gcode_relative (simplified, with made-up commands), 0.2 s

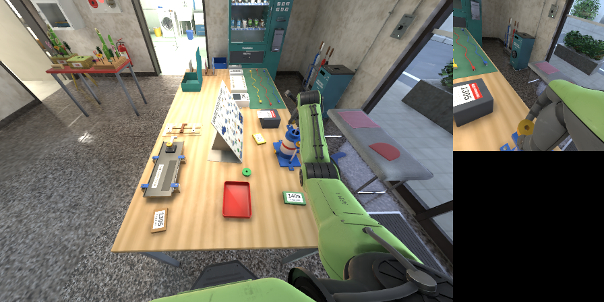R 702 -433 185, 27 15 -95, 48 -88 0, 12, tips 15 28 124, 15 66 125, 7 45 63, -10 43 56. Base. Head -8 48. Camera 128 -11 653, 66 -9 -74, -14 -99 0

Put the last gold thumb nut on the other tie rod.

G91 G1 X0.1 Y0.5 Z-6.7 A0.0 B0.0 C0.0 S0.0
